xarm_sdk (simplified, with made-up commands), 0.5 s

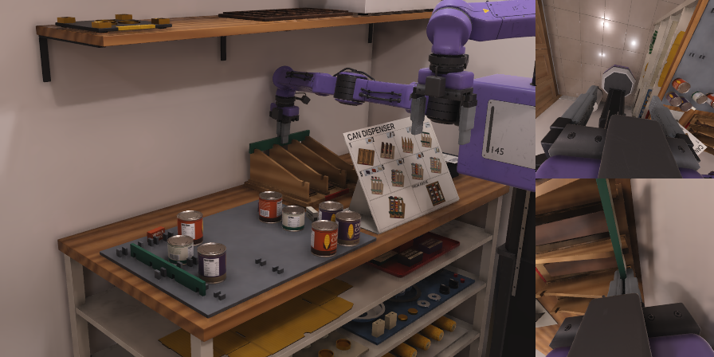R 36 -875 1026, 0 -6 -100, 0 -100 6, 8. L 489 -17 1288, 0 0 -100, 0 -100 0, 94. Base. Camera 1603 614 1599, -67 -67 -31, -71 71 1
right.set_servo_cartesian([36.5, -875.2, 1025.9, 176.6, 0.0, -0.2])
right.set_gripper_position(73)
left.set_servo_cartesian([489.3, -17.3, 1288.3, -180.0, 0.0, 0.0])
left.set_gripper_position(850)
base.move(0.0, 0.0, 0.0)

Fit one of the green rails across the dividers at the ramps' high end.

right.set_servo_cartesian([36.8, -874.4, 1010.7, 176.5, 0.0, -0.2])
right.set_gripper_position(0)
left.set_servo_cartesian([489.2, -17.0, 1288.4, -180.0, 0.0, 0.0])
base.move(-0.1, 0.0, 0.0)
